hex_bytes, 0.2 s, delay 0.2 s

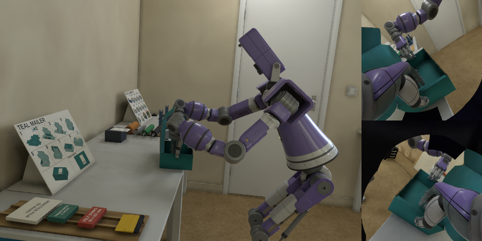R 18 449 1744, 0 100 -8, -2 -8 -100, 30, tips 15 24 124, 21 69 126, 4 69 125, -13 70 122. L 11 454 1494, 0 99 11, -3 11 -99, 31, tips 15 -24 124, 21 -69 125, 4 -69 125, -13 -70 122. Base. Camera 1314, 1 19 98, 100 -6 0

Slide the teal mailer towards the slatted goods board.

8007FB83D800800800C0F7FE83480D8007BD8097FC7BC8018007C180080080482D800800800C0B7FE7C180B7F984A80480084480080084C800800800800
